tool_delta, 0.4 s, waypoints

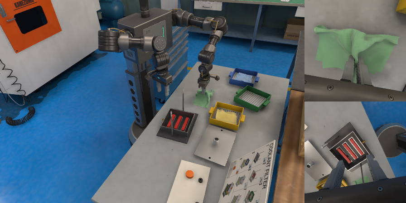R -7 748 976, 0 100 0, -68 0 73, 50. L 283 987 1243, 0 100 0, -49 0 -87, 8. Base. Camera 1041, -6 64 77, 100 9 0

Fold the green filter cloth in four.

R500500500 L499500509500500500499 B500500500
